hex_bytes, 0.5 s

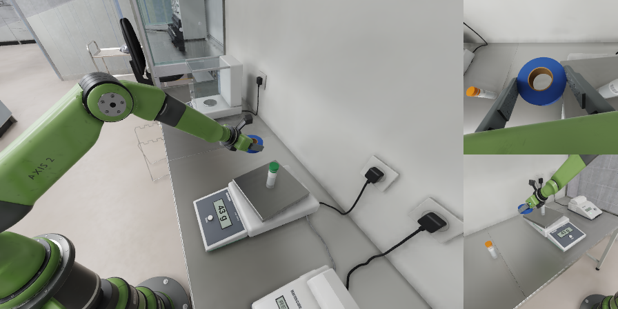R 80 468 565, 59 62 52, 66 0 -75, 82. Camera 669, 0 69 73, 100 0 0

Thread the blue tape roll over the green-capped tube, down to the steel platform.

8C1D416026598109394A6
